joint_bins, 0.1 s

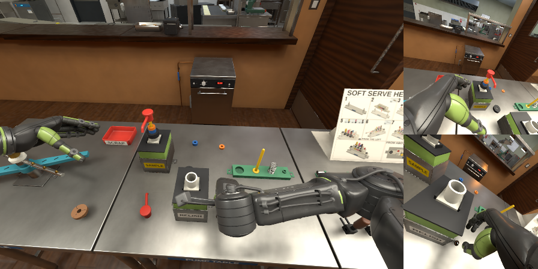R joints 72 18 -95 130 34 -104 106, 344 5 934, 0 3 -100, 100 1 0, 30, tips 15 24 124, 24 69 126, 6 70 125, -10 40 66, -21 39 60. L joints 89 116 -87 125 118 -36 32, 363 375 1115, 25 -73 -64, -94 -33 0, 96, tips 15 12 123, 21 -106 124, 4 -106 125, -13 -107 122, -28 -104 102. Torso joints 461. Base. Head 11 43. Camera 103 18 1436, 72 13 -68, 18 -98 0

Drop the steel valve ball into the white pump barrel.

126 127 125 126 125 129 128 79 128 128 128 128 128 128 128 128 128 128 128 128 128 128 128 128 128 128 128 128 128 128 255 128 128 128 128 128 128 128 128 128 128 128 128 128 128 128 128 128 128 128 128 128
